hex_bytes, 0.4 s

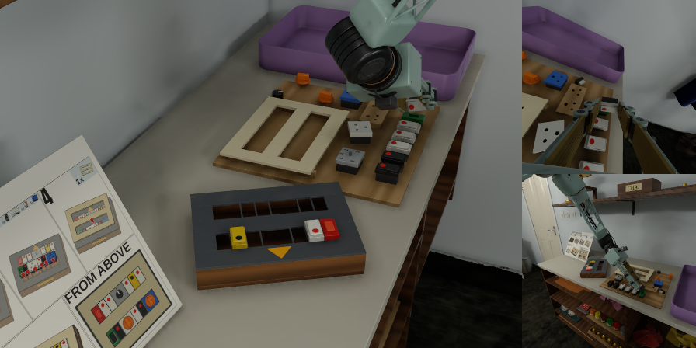R 308 670 1259, 46 62 63, 89 -28 -37, 45. Base. Camera 758, -1 56 83, 100 1 0

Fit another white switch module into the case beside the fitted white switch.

5496FC33474B6E82BDCB0800800800
